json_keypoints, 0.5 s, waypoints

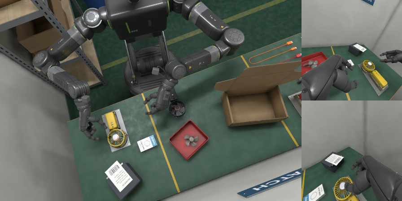R 625 -291 136, 50 50 -70, 71 -71 0, 30, tips 15 16 124, 15 78 126, 6 44 74, -10 41 65, -21 39 60. L 555 -57 143, -2 -76 -65, -100 2 0, 21, tips 15 -22 124, 16 -72 126, 6 -44 74, -10 -40 66, -21 -39 59. Base. Camera 832 8 998, -34 -4 -94, 19 98 -11
{"right": {"points": [564.1, -351.7, 220.2, 606.9, -273.5, 136.1, 642.2, -308.9, 136.0], "thumb": [14.7, 15.7, 124.3], "index": [15.1, 77.7, 125.8], "middle": [6.4, 43.7, 74.1], "ring": [-10.4, 40.6, 64.9], "little": [-21.5, 39.3, 59.8]}, "left": {"points": [557.0, 35.0, 220.5, 534.4, -56.2, 143.1, 575.7, -57.0, 143.0], "thumb": [14.9, -21.7, 124.3], "index": [15.5, -72.3, 125.9], "middle": [5.8, -43.7, 74.3], "ring": [-10.2, -40.1, 65.8], "little": [-21.3, -39.0, 59.3]}, "base": [0.0, 0.0, 0.000]}

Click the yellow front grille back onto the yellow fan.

{"right": {"points": [550.4, -382.0, 236.3, 594.8, -300.7, 155.7, 631.2, -336.9, 155.6], "thumb": [14.8, 15.1, 124.3], "index": [15.2, 79.1, 125.8], "middle": [6.4, 43.8, 74.2], "ring": [-10.4, 40.7, 65.0], "little": [-20.6, 39.5, 59.5]}, "left": {"points": [557.2, 34.8, 220.2, 534.5, -56.4, 142.7, 576.1, -57.2, 142.6], "thumb": [15.0, -21.4, 124.4], "index": [15.4, -72.3, 125.8], "middle": [5.7, -43.8, 74.3], "ring": [-10.3, -40.0, 65.9], "little": [-20.9, -39.1, 59.3]}}
